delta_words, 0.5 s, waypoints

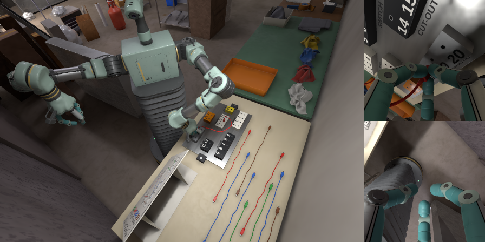R -504 519 421, 0 100 0, -90 0 43, 23, tips 0 -20 147, 17 9 146, -17 9 146. L 10 865 555, 46 86 22, -77 51 -37, 9, tips 0 15 147, 9 2 141, -14 -1 144. Base. Camera 947, -8 80 59, 99 10 0

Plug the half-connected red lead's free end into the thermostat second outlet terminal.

R away 1 cw 1 tipright 1 open 1t500500500i500500500m500500500 L right 1 away 2 close 9t500499499i483502490m517503492 B500500500
